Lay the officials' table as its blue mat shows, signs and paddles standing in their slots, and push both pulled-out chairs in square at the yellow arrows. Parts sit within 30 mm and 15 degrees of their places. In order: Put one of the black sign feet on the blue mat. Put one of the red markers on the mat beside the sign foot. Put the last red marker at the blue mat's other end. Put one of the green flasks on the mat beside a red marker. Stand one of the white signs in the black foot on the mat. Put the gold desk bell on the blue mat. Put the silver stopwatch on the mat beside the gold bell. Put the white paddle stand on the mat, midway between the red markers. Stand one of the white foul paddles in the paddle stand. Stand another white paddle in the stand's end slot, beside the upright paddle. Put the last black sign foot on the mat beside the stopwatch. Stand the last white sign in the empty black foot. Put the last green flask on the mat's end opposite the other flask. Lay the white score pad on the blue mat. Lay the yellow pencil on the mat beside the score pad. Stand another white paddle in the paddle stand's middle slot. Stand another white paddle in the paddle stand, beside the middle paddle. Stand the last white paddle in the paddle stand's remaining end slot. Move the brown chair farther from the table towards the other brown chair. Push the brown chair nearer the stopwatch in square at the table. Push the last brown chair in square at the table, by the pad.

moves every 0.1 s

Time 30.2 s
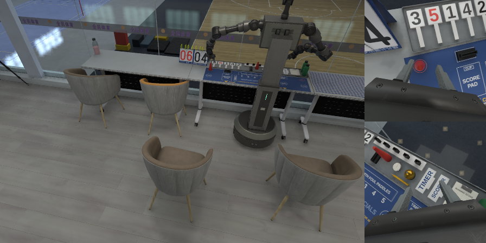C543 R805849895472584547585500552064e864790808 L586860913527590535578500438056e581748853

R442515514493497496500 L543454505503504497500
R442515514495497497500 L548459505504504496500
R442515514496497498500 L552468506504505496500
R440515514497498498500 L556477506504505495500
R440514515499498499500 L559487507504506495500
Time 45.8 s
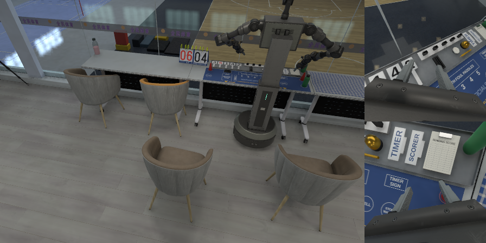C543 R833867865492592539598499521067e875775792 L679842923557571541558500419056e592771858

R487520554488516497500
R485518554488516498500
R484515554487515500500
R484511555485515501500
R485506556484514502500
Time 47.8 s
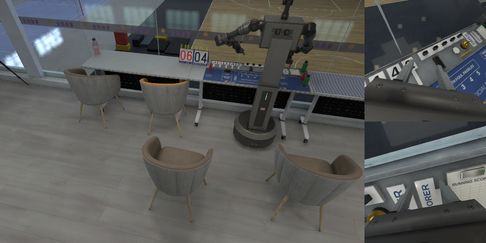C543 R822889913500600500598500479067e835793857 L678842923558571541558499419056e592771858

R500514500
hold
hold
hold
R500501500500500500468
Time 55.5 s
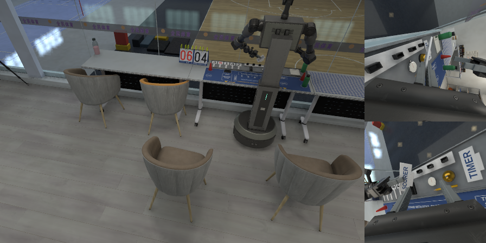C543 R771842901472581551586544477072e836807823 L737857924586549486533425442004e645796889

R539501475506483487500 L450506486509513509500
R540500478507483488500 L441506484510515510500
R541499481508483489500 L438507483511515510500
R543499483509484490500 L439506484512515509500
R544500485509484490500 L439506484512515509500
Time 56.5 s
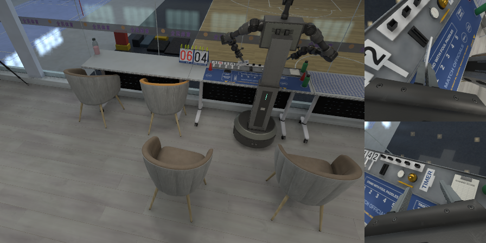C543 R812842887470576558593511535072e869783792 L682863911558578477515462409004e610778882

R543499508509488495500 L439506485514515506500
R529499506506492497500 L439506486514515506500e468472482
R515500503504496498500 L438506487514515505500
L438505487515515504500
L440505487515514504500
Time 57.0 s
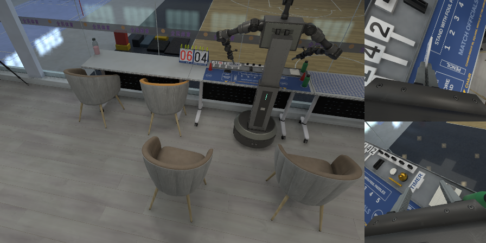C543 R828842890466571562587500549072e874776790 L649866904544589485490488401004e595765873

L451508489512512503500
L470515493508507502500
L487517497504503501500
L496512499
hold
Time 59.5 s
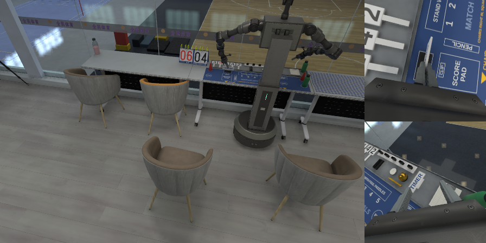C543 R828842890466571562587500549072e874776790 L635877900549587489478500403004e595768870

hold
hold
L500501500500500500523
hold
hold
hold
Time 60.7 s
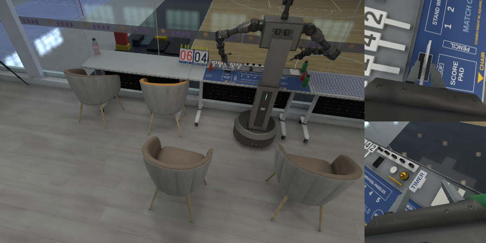C543 R822845891466574559586500551080e871781794 L636872901549587490479500402027e592764869

R453530511492496495500 L540481519502484497500
R451532512491496494500 L545484521503481496500
R451532512491496494500 L543483522503481496500
R451532512492496494500 L540481521503480495500
R451531511492496494500 L536479520502481494500
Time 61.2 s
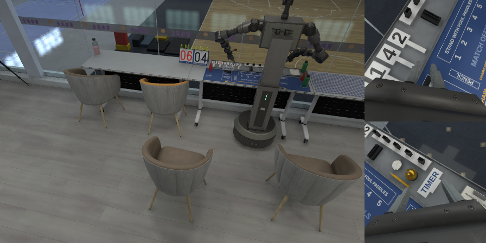C543 R801859897469583547583500556080e854798811 L654865910553584507506505400027e591765866

R450531511491496494500 L534477519502481493500
R455528510492496495500 L532475518502481493500
R465522508494497496500 L529474517502481492500
R477515504496498497500 L527472515501481492500
R488507502 L525470514501482491500
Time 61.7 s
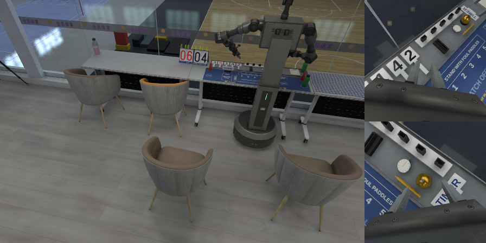C543 R779873902474590534579500561080e837806826 L671852919557577529541504409027e591766863

L521472511501484492500
L516478509501488493500
R500500500 L510486506500492495500
L506493504
L503497502500498499500
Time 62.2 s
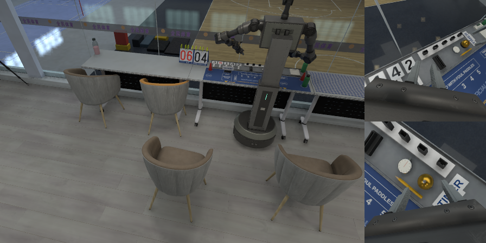C543 R778874902474591534579500561080e836807827 L678842923558571540557500418027e591767862

hold
hold
R497507504
R493515509
R493527509
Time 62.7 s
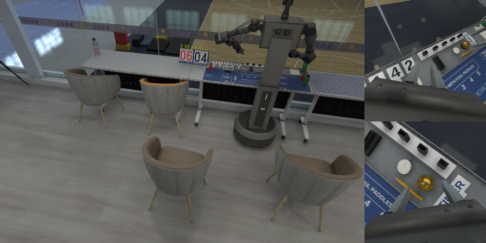C543 R777876904474591533579500561080e834807828 L679842923558571541558500419027e591767862

R496535504 L499500500
R499533500
R500523499500500500464
R501512499
R500506499
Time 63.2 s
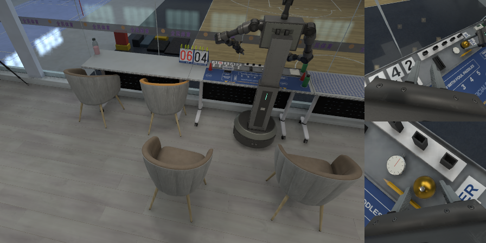C543 R776889905474591533579500561063e830809829 L679842923558571541558500419027e591767861

hold
hold
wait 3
R500500500
R500491500
R500481500
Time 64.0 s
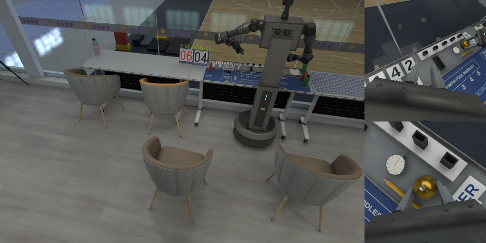C543 R776888905474591533579500561054e830809829 L679842923558571541558500419027e591767861

R500475500
R500476499
R501483500
R500492500
hold
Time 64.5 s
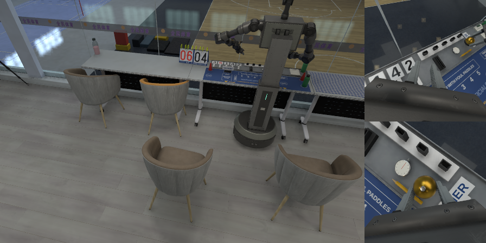C543 R776879905474591533579500561054e832808828 L679842923558571541558500419027e591767861

R499499500
hold
R500499500
hold
R498500494
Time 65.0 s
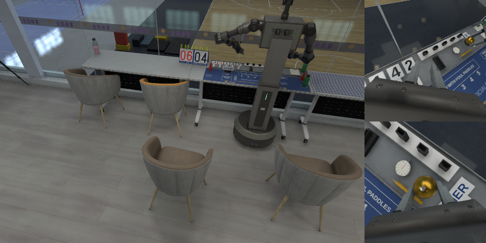C543 R776879905474591533579500561054e832808828 L679842923558571541558500419027e591767861

R495499483501500500500e506500488
R491500467501499500500
R489500454502499500500
R487500446502499501500
R487499443
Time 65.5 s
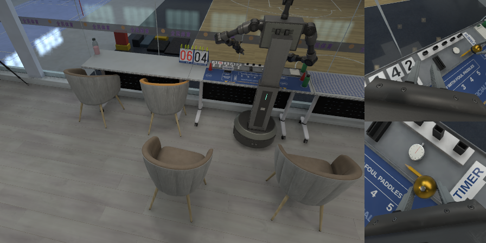C543 R772879889474590535579499562054e836809816 L679842923558571541558500419027e591767861

R488500442
R489500442
R490501442
R491501443
R493503442
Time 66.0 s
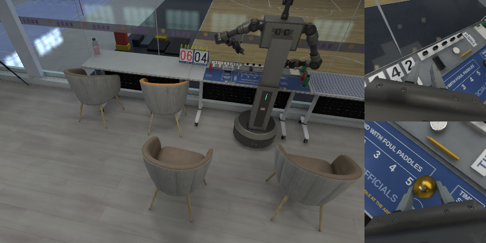C543 R766879858473590535578499562054e839807795 L679842923558571541558500419027e591767861

R494506442499501500500e501493463
R495513448e497495470
R496521462499501500500
R499524477499501499500
R499520490
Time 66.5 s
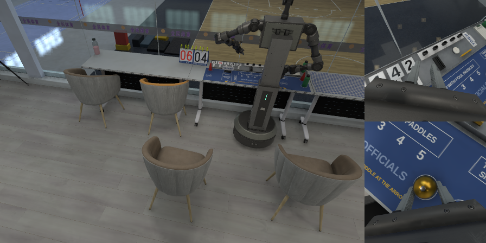C543 R764886839474590534579500561054e838805782 L679842923558571541558500419027e591767861

R500512498500500500525
R500507500
hold
hold
R500500501
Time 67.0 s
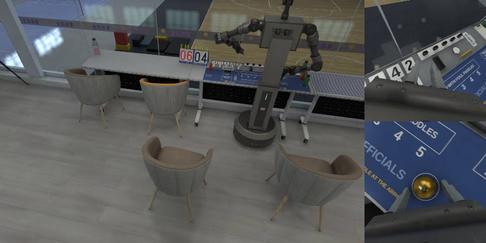C543 R764890838474590534579500561079e836806782 L679842923558571541558500419027e591767861

hold
hold
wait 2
R500488500
R499477503
R496469516
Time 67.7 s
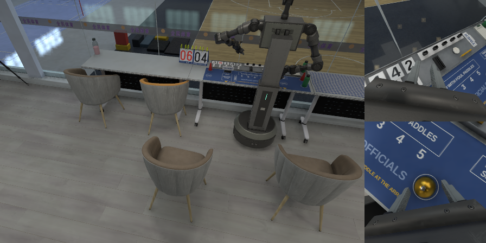C543 R764886839474590534579500561079e838805781 L679842923558571541558500419027e591767861

R493468532500500501494
R491473546500499501500
R490480551
R491488555
R492494556500499501500e485511542
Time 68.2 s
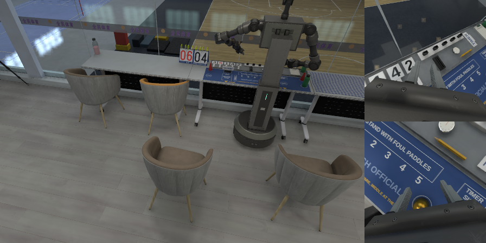C543 R760874859473590534579501562073e835809794 L679842923558571541558500419027e591767861

R493498556
R493500556500499500500
R493500556
R493500556
R494500556499499499500
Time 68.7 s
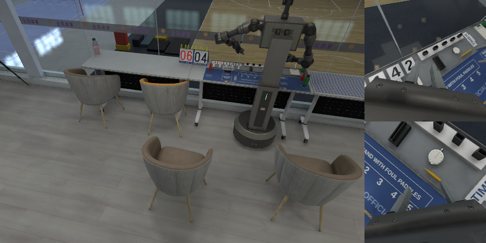C543 R757874884472590534578501563073e825813815 L679842923557571541558500419027e591767861

R494499554
R495499545
R497499533
R499500519
R500499508500500499500
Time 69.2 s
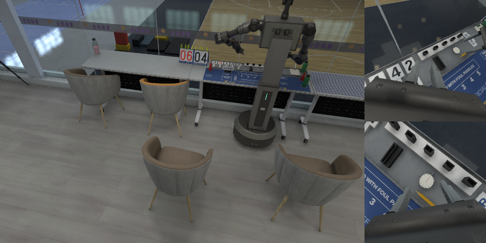C543 R755874907473591533577501563073e816812831 L678842923558571541558500419027e591767861

hold
hold
R500500500
hold
hold
R498509502500497500500
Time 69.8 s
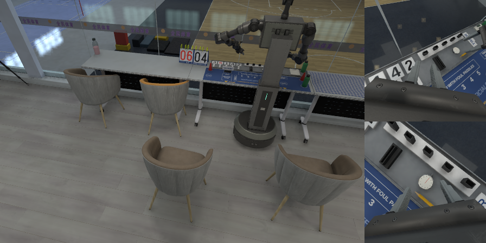C543 R755874907474591532577500563073e816812832 L678842923558571541558500419027e591767861

R496518504500494501500
R495529506500492501500
R496533506501492500500
R498530503
R500521501500498500466
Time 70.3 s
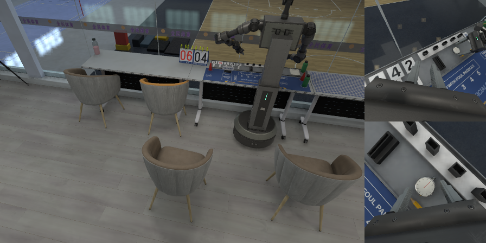C543 R753887909470591530570500571073e813811837 L678842923558571541558500419027e591767861

R500511499
R500505499
R500502500
hold
R500501500
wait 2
R500498500
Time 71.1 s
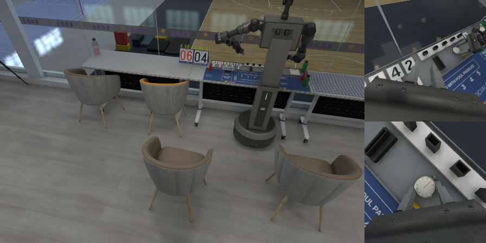C543 R753890909470591529570500571051e812811838 L678842923558571541558500419027e591767861

R500487498
R502476494500499500500
R511478477500497500500
R521487458500496500500e534502467
R527496445500495500500
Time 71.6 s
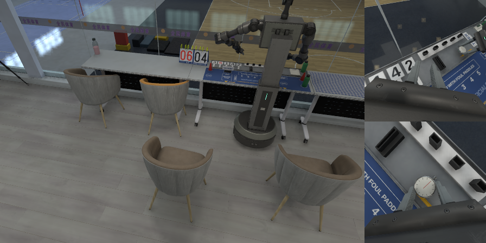C543 R756882901469591528568500573051e820811830 L678842924558571541558500419027e591767861

R528499443500494501500
R528501442500493501500
R527501443500494500500
R527501443500494500500
R527501443500494500500
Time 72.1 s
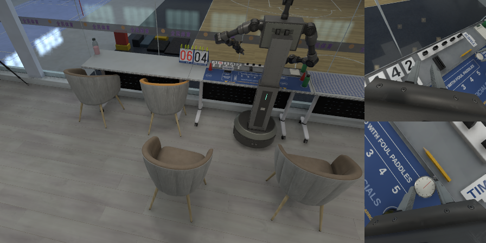C543 R770882873466591526560500580051e838808808 L678842923558571541558500419027e591767861

R528501443500494500500
R526501444500494500500
R522501453500495500500
R517500465500496500500
R510500481
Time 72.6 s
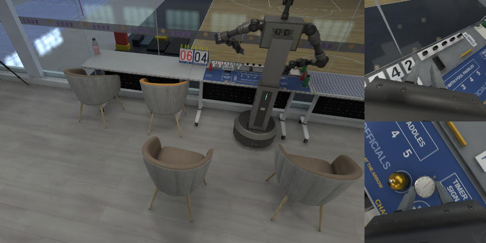C543 R781882849464591522553500585051e852799791 L679842923558571541558500419027e591767861

R505500491
hold
hold
hold
B500500495
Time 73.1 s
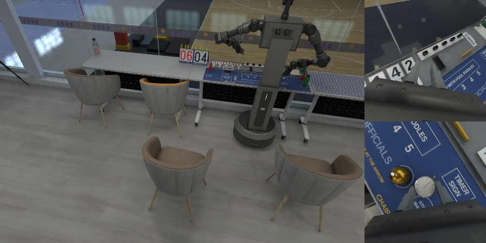C543 R783883847464591522552500585051e853798789 L679842923558571541558500419027e591767861

B500500482
L501500500 B500500463
L502500501 B501500447
R501500499 B501500438
B500500438
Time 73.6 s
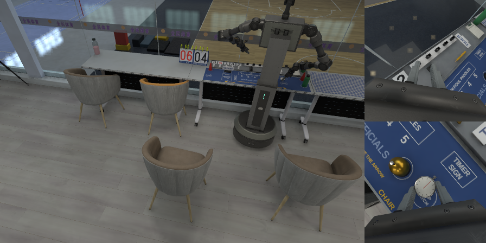C543 R789883838468591528565500576051e850798772 L699842931563571531544500410027e601768881

B500500446
B500500460
B500500479
L498500500
R499500501 L498500500
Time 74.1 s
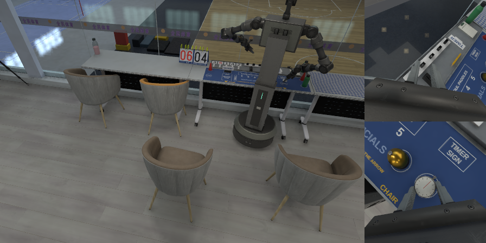C543 R792883832471591531573500569051e845798758 L712842933566571525535500406027e611768896

hold
R500500500
hold
hold
hold
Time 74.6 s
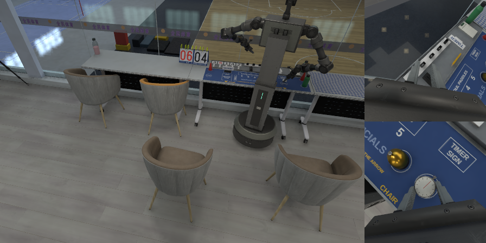C543 R792883832471591531572500569051e845798758 L711842933566571525535500406027e611767895

R500509500
R500517500
R500519500
R501515500500500500525
R501510500
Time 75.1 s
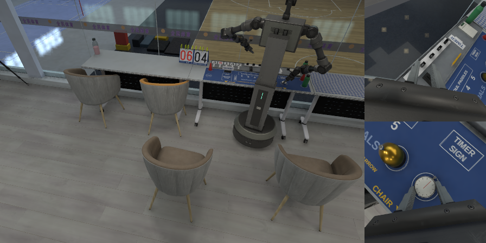C543 R792889832471591531572500569051e843800759 L711842933566571525535500406027e611767895

R500505500
hold
hold
hold
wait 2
R501487500 L504504493499496502527
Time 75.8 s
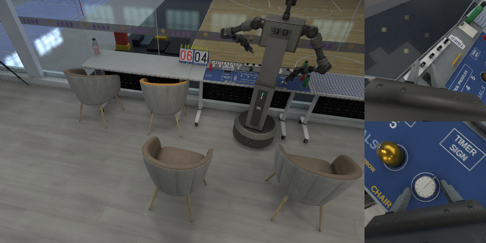C543 R792890832471591531572500569076e842800759 L711842933566571525536500407027e611767895

R504474502499501499500 L509508486498492504500
R518465508497505498500 L516513476497488506500
R533464516495508496500 L520516471496484507500
R545465522495511496500 L522518471495482508500
R548466524497512497500 L522518476494482508500
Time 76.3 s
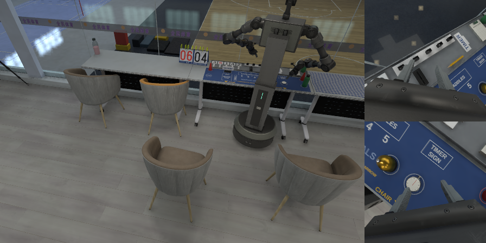C543 R805873838478593529580500560076e851795762 L720849921551579534557499418054e618780890

R548467525500513499500 L521518483494482508500
R546467525503512501500 L520518488494482507500
R546466526506512503500 L520518492493482507500
R546466526508512505500 L520518496493482506500
R545466527512512506500 L520518501493482506500
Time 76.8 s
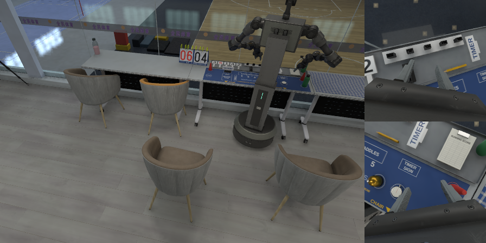C543 R828857850482590540591500542076e864785765 L729858916530588537579498439054e636797887

R542468526515511506500 L519518505492482506500e552531487
R538470523517510506500 L519517511492482506500e557531482
R535471522517509506500 L519517516492482505500e560528481
R528477517515508505500 L519518521491482505500e560521486
R521483513512506504500 L518517524491483504500e555512496
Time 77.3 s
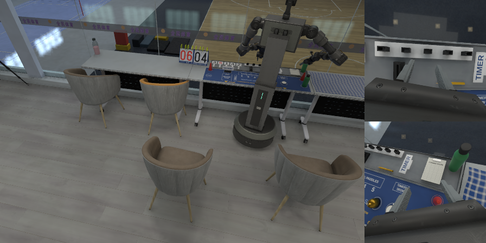C543 R844844860482576563596500528076e868775757 L738866922514594532593499462054e662811880

R512490508507503502500 L516514522492486503500e544505502
R506495505504502501500 L511511517495489502500
L506505510497493501500
L502502505
hold
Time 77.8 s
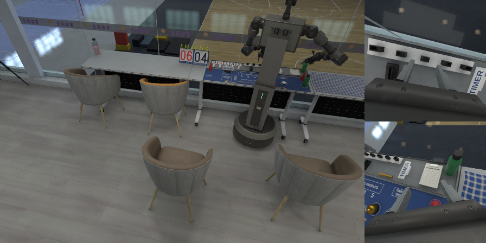C543 R847842862483571568597500525076e868774755 L743870930506597525598499478054e677812881

hold
hold
L502508504
L503517508501500501500
L502529508
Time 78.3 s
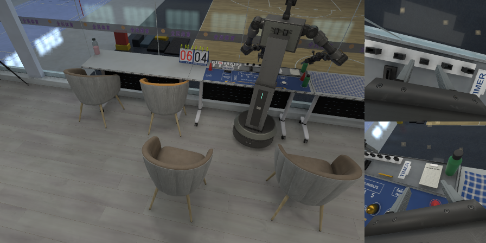C543 R847842862483571568597500525076e868774755 L744875932505597526598501478054e676810884

L500536504
L498532501
L499522499500501499461
L500511499
L500506499500500500500
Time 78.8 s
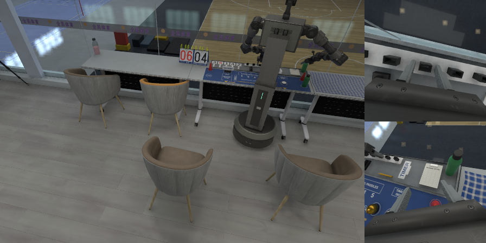C543 R847842862483571568597500525076e868774755 L744886932506596526598500478041e675808890

L500502500
hold
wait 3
L500499499
L500491499
L500481500
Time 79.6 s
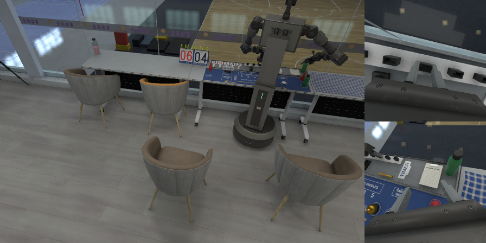C543 R847842862483571568597500525076e868774755 L744886932505597526598501478029e675808890

L501473501
L500473500
L500481500
L500491500e501500500
hold
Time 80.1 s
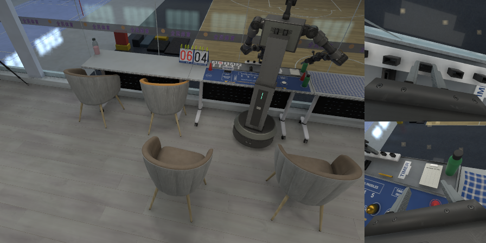C543 R847842862483571568597500525076e868774755 L744876932505597526598501478029e675809887

hold
hold
hold
hold
hold
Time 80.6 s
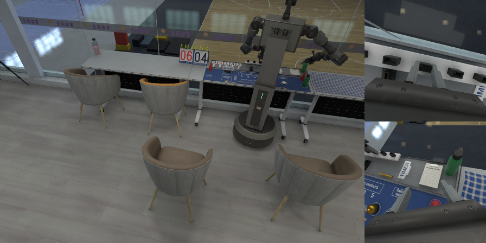C543 R847842862483571568597500525076e868774755 L744876932505597526598501478029e675809887

L497498488502501500500
L493498475505501500500
L486499458506501500500
L480499450505501500500
L476500444
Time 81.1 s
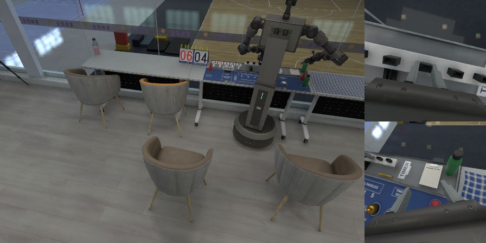C543 R847842862483571568597500525076e868774755 L739876918505595532597502477029e664809884

L474500445500501499500
L472502446498501499500
L470503447497500500500
L468506447496499500500
L468508449496499500500
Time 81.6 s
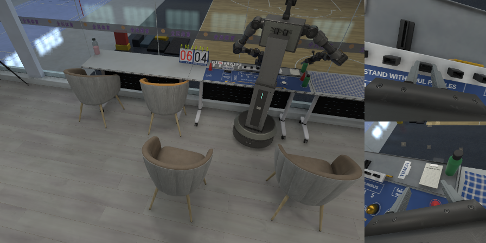C543 R847842862483571568597500525076e868774755 L727877895506595530597501477029e648804884

L473514459496500500500e492487522
L480521471497500500500e502492520
L490521485e507497512
L496518494499500501522e507501503
R500500499 L500510499e505501501
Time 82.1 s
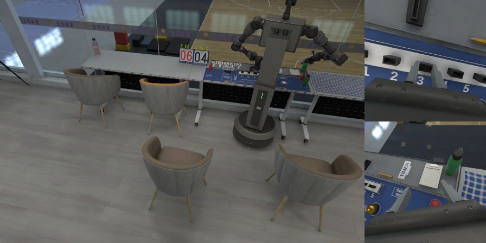C543 R847842862483571568597500525076e868774755 L717886879506597525598500478029e648801892

hold
hold
L500501501
L500501501
hold
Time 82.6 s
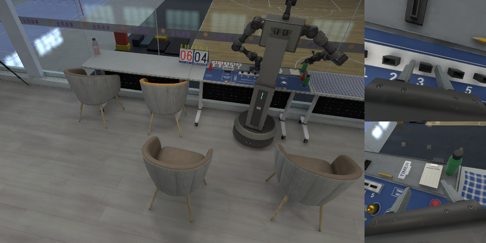C543 R847842862483571568597500525076e868774755 L717887879506597525598500478051e648801891

hold
hold
hold
L498487504500501500500
L495476510500502499500
L485477525499505499500
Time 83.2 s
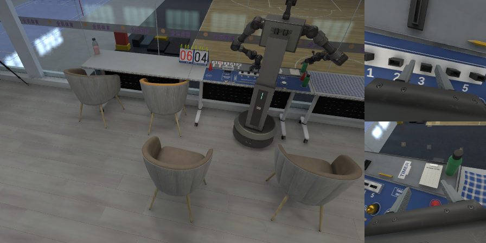C543 R847842862483571568597500525076e868774755 L716883881506597525597500477051e645800891

L475488539498508499493e465484495
L465498547495507500500e468481501
L460502547492505501500e476478512
L457502545489503503500e484477519
L456500544487502505500e492476526
